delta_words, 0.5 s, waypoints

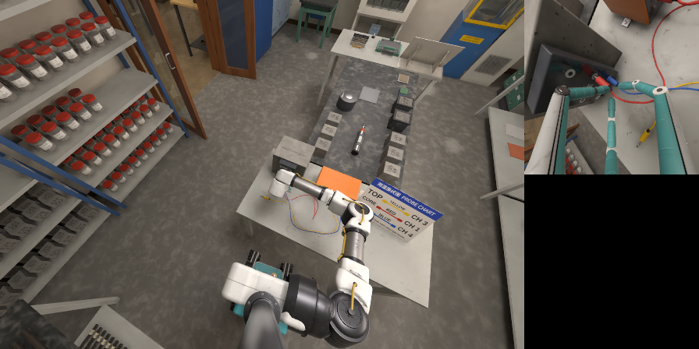R 150 1077 549, 26 81 53, -36 59 -72, 23, tips 0 -11 196, 19 11 199, -19 11 199. Base. Camera 1195, 0 87 49, 100 0 0

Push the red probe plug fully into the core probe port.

R right 7 down 1 away 9 tipaway 1 cw 1 open 20t500470507i500500500m500500500 B500500500
